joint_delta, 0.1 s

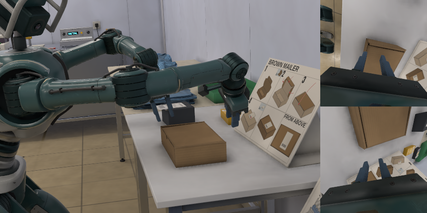R joints 95 33 -93 55 -59 73 14, 633 -178 941, 14 53 -83, -10 85 52, 30. L joints 105 24 -103 103 -92 80 -9, 470 62 910, 24 4 -97, 97 3 24, 38. Torso joints 306. Base. Camera 213 -1439 1302, 16 96 -23, 98 -17 -7

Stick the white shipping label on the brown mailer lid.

R499500500500499499500500 L525605456628390479551500 B500500500
